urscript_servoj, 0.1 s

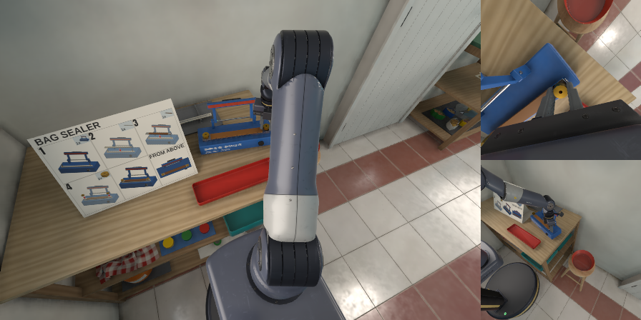R joints 23 49 73 0 58 -169, 546 -203 96, 0 0 -100, -56 -83 0, 25. Torso joints 488. Base. Head -22 54. Camera 9 126 724, 54 -22 -81, -37 -93 0
servoj([0.3976, 0.8595, 1.2707, 0.0021, 1.0090, -2.9471])
rq_move(196)
set_torso([0.488])
set_base([0.000, 0.000, 0.0000])
set_head([-0.3792, 0.9489])

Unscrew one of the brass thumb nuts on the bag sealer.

servoj([0.3987, 0.8615, 1.2658, 0.0016, 1.0127, -2.9480])
rq_move(164)
set_base([0.000, 0.000, 0.0002])
